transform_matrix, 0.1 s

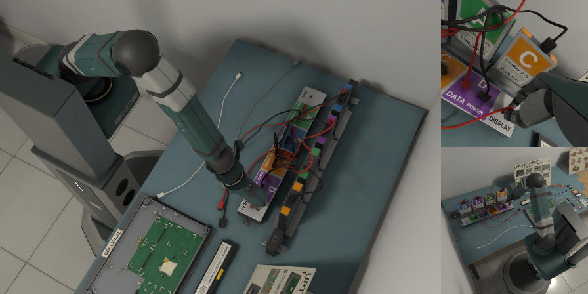R 27 -525 66, 2 14 -99, -10 -99 -14, 0, tips 15 38 124, 16 57 125, 7 46 63. Base. Camera -406 -781 1431, 35 28 -89, 49 -87 -7
matrix: 0.995 -0.102 0.020 0.027 -0.103 -0.985 0.136 -0.525 0.006 -0.137 -0.991 0.066; gripper: 0.000; thumb: 0.015 0.038 0.124; index: 0.016 0.057 0.125; middle: 0.007 0.046 0.063
base: 0.000 0.000 0.000

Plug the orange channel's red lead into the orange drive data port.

matrix: 0.995 -0.100 0.024 0.026 -0.102 -0.985 0.138 -0.524 0.010 -0.140 -0.990 0.068; thumb: 0.015 0.048 0.121; index: 0.017 0.047 0.122
